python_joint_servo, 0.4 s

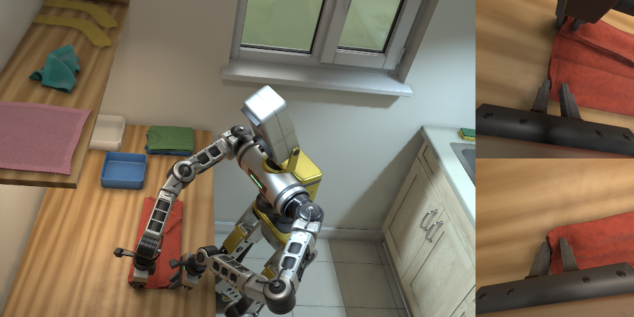R joints 89 -12 -118 38 -79 74 78, 562 22 796, 11 -14 -98, -47 -88 7, 19. L joints 83 41 -106 115 -127 53 61, 452 79 798, 41 -30 -86, -46 -88 9, 19. Torso joints 339. Base. Camera 933 944 2226, -47 -61 -64, -85 50 14
right.servo_j([1.556, -0.218, -2.054, 0.659, -1.371, 1.300, 1.357])
right.gripper.move(0.019)
left.servo_j([1.457, 0.723, -1.844, 2.009, -2.219, 0.918, 1.066])
left.gripper.move(0.019)
torso.move(0.339)
base.move(0.000, 0.000, 0.000)

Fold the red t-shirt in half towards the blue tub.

right.servo_j([1.557, -0.191, -2.056, 0.700, -1.373, 1.283, 1.371])
right.gripper.move(0.011)
left.servo_j([1.447, 0.714, -1.844, 2.010, -2.233, 0.918, 1.080])
left.gripper.move(0.012)
